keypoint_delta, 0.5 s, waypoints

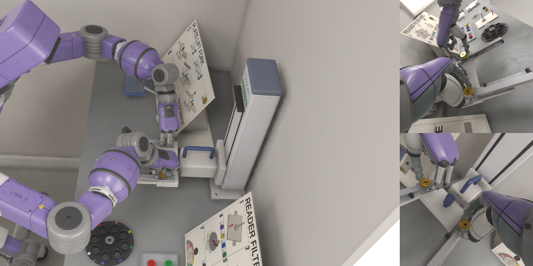R 37 1121 779, -1 100 0, 94 1 35, 18, tips 14 29 124, 24 63 125, 6 61 124, -10 41 57. L 31 1120 920, 0 100 1, -26 -1 97, 18, tips 16 -30 124, 24 -64 125, 6 -62 125, -10 -41 57. Base. Camera 2026, 10 76 65, 99 -14 0

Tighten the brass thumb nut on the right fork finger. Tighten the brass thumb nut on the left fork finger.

R500500502515500521487500479t505517495i498491498m500494498r500502498 L500500501520500481480499514t499488497i499508498m500504498r499498499 B500500500
